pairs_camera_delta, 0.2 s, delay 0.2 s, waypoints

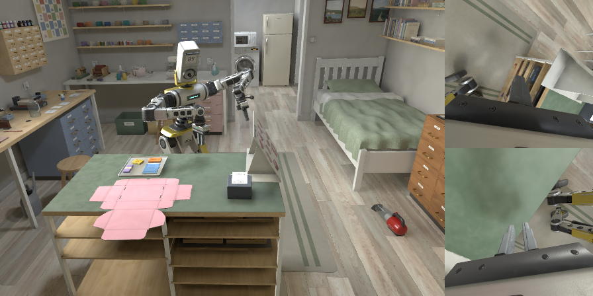R -130 -34 1943, 3 91 42, -67 -29 69, 17. L 173 -202 2174, 30 94 15, 16 10 -98, 0. Base. Camera 1704, -3 -91 -42

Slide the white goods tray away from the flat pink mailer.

R: position x=+0 y=-1 z=+0 rotation rx=-0.1 ry=+0.1 rz=+0.1 grip=-3 | L: position x=-3 y=+3 z=-1 rotation rx=-0.4 ry=-2.5 rz=+0.3 | base forward=+0 left=+0 turn_left=-0.1
